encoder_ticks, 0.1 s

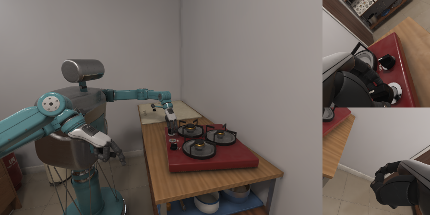R joints 124 102 -81 130 -97 85 -144, 403 -440 233, 0 0 -100, 99 -17 0, 0, tips 32 78 95, 29 110 121, 5 40 64. L joints 99 22 -82 77 90 -59 -7, 613 19 123, 0 0 -100, -48 88 0, 29, tips 14 -24 124, 22 -69 126, 5 -67 125. Torso joints 195. Base. Camera 626 -828 529, -7 95 -29, 100 6 -5
3458,3209,1127,3523,944,3018,411,0,32,78,95,29,110,121,5,40,64,3180,2301,1111,2929,3067,1382,1964,29,14,-24,124,22,-69,126,5,-67,125,195,0,0,2048

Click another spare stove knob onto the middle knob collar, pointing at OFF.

3458,3210,1127,3523,945,3018,410,0,32,78,95,29,110,121,5,40,64,3172,2249,1123,2860,3089,1372,1896,14,19,-56,113,20,-47,118,5,-58,122,195,0,0,2048
